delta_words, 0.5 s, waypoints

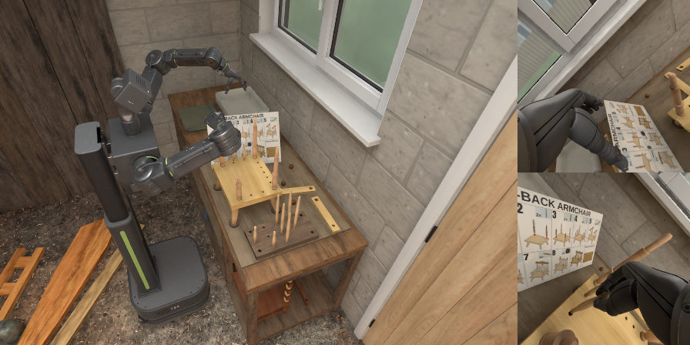R -111 944 1233, 0 100 -1, 84 0 54, 3, tips 13 31 105, 18 48 106, 3 45 106, -11 40 102, -23 41 92. L -101 748 1409, 0 100 0, -92 0 -39, 81, tips 13 10 103, 18 -89 104, 3 -90 105, -11 -90 102, -24 -88 86. Base. Camera 1243, 1 68 73, 100 -2 0

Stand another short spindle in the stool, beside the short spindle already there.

R right 1 down 5 near 2 tipaway 0 close 3t500506498i500497499m500498499r500500500l500501500 B500500500
